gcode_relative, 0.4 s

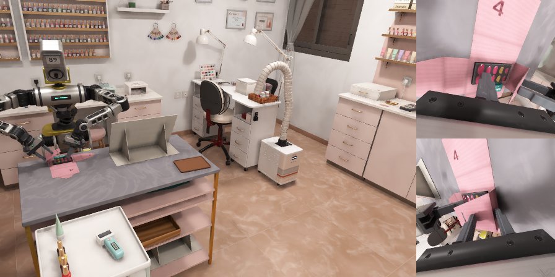R 395 -134 53, -3 60 -80, 4 -80 -60, 44. L 406 -24 32, 2 -46 -89, 4 -89 46, 0. Base. Camera 2180 -105 898, -78 47 -41, 49 87 6

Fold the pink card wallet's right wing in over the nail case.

T1 G91 G1 X0.1 Y6.6 Z-1.0 A-8.7 B-0.3 C-0.1 S34.6
T2 G91 G1 X0.0 Y0.0 Z0.0 A0.0 B0.0 C0.0 S0.1
